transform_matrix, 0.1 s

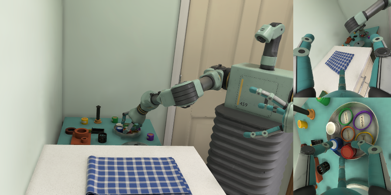R 315 -558 846, 1 -58 -82, -2 82 -58, 52, tips 0 -35 147, 30 17 146, -29 16 146. L 476 118 1184, 5 -100 -8, -100 -4 -3, 142, tips 0 82 147, 71 -41 147, -71 -41 147. Base. Camera 1366 373 1455, -75 -59 -29, -63 77 9
right matrix: -1.000 -0.020 0.007 0.315 -0.020 0.816 -0.578 -0.558 0.006 -0.578 -0.816 0.846; gripper: 0.052; thumb: 0.000 -0.035 0.147; index: 0.030 0.017 0.146; middle: -0.029 0.016 0.146
left matrix: -0.027 -0.999 0.047 0.476 -0.084 -0.045 -0.995 0.118 0.996 -0.031 -0.083 1.184; gripper: 0.142; thumb: 0.000 0.082 0.147; index: 0.071 -0.041 0.147; middle: -0.071 -0.041 0.147
base: 0.000 0.000 0.000

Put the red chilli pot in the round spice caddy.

right matrix: -1.000 -0.021 0.007 0.315 -0.021 0.816 -0.577 -0.558 0.007 -0.577 -0.816 0.846; gripper: 0.058; thumb: 0.000 -0.036 0.147; index: 0.032 0.018 0.146; middle: -0.034 0.020 0.147
left matrix: -0.028 -0.998 0.047 0.476 -0.085 -0.045 -0.995 0.118 0.996 -0.032 -0.083 1.184
